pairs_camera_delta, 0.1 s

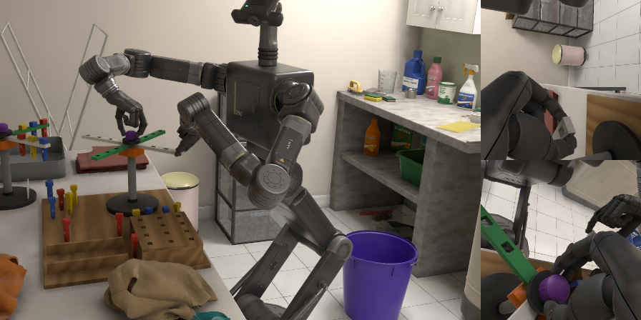R -347 -88 1790, -4 95 31, 100 6 -6, 28, tips 14 25 124, 24 68 126, 7 69 126, -10 40 65, -22 39 59. L -182 -26 1731, -56 68 47, -41 26 -87, 8, tips 15 -31 124, 16 -63 126, 7 -45 62, -10 -43 56, -22 -42 51. Base. Camera 1542, 4 -95 -30

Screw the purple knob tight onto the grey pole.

R: position x=-1 y=+0 z=+0 rotation rx=-0.9 ry=+23.3 rz=+7.4 grip=-16 thumb thumb_x=+3 thumb_y=+20 thumb_z=-6 index index_x=-2 index_y=-12 index_z=-4 middle middle_x=-1 middle_y=-11 middle_z=-4 ring ring_x=+0 ring_y=+0 ring_z=-3 little little_x=+1 little_y=+1 little_z=-3 | L: position x=+0 y=+0 z=+0 grip=-8 thumb thumb_x=+1 thumb_y=-11 thumb_z=-3 index index_x=+1 index_y=+11 index_z=-3 middle middle_x=+0 middle_y=+0 middle_z=+0 ring ring_x=+0 ring_y=+0 ring_z=+0 little little_x=+0 little_y=+0 little_z=+0 | base forward=+0 left=+0 turn_left=+0.0
